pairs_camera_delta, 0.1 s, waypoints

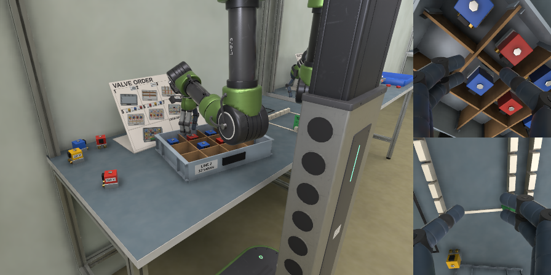R 451 -211 1365, -1 91 41, 69 30 -66, 44, tips 0 -31 146, 12 30 147, -12 30 147. L -64 -32 1071, -2 91 41, 38 -37 84, 42, tips 0 30 145, 12 -29 147, -12 -29 146. Base. Camera 512, 1 -91 -41

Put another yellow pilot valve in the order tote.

R: position x=+0 y=+0 z=+1 grip=-1 thumb thumb_x=+0 thumb_y=+1 thumb_z=+0 index index_x=+0 index_y=+0 index_z=+0 middle middle_x=+0 middle_y=-1 middle_z=+0 | L: position x=-126 y=+10 z=-21 rotation rx=-0.3 ry=-11.4 rz=-4.8 grip=+1 thumb thumb_x=+0 thumb_y=+0 thumb_z=+0 index index_x=+0 index_y=+1 index_z=+0 middle middle_x=+0 middle_y=+1 middle_z=+0 | base forward=+0 left=+1 turn_left=+0.0
